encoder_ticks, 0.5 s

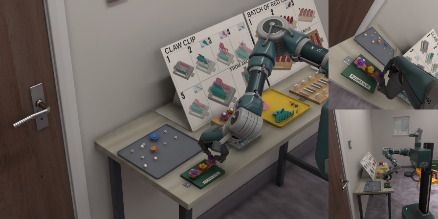R joints 97 16 -116 122 49 -94 120, 448 10 42, 6 -15 -99, 98 -17 9, 5, tips 18 32 106, 18 60 108, 7 44 68, -10 41 61, -21 40 55. Torso joints 627. Camera -207 1178 1056, 49 -69 -53, -82 -57 -2
3152,2230,730,3440,2606,980,3414,5,18,32,106,18,60,108,7,44,68,-10,41,61,-21,40,55,627

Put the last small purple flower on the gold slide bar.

3143,2230,723,3435,2596,983,3416,2,18,34,105,19,57,107,7,44,69,-10,41,61,-21,40,55,627
